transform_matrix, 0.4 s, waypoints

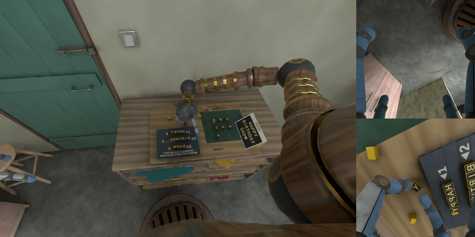R 601 -216 60, 0 0 -100, -20 98 0, 27, tips 0 -23 179, 146 0 158, 0 24 178, -146 0 158. L 365 555 300, 0 0 -100, 0 -100 0, 195, tips 0 110 179, 110 0 179, 0 -110 179, -110 0 179. Base. Head -16 55. Camera 104 -18 847, 55 -16 -82, -28 -96 0
right matrix: -0.979 -0.203 0.001 0.601 -0.203 0.979 0.002 -0.216 -0.001 0.002 -1.000 0.060; gripper: 0.027; thumb: 0.000 -0.023 0.179; index: 0.146 0.000 0.158; middle: 0.000 0.024 0.178; ring: -0.146 0.000 0.158
left matrix: 1.000 0.000 -0.002 0.365 0.000 -1.000 -0.002 0.555 -0.002 0.002 -1.000 0.300; gripper: 0.195; thumb: 0.000 0.110 0.179; index: 0.110 0.000 0.179; middle: 0.000 -0.110 0.179; ring: -0.110 0.000 0.179
base: 0.000 0.000 0.000
head: -0.282 0.960

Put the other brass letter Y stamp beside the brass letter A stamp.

right matrix: -0.981 -0.195 -0.001 0.600 -0.195 0.981 0.001 -0.214 0.001 0.001 -1.000 0.040; gripper: 0.019; thumb: 0.000 -0.019 0.179; index: 0.147 0.000 0.157; middle: 0.000 0.020 0.178
left matrix: 1.000 0.000 -0.001 0.365 0.000 -1.000 -0.001 0.555 -0.001 0.001 -1.000 0.300
head: -0.280 0.959
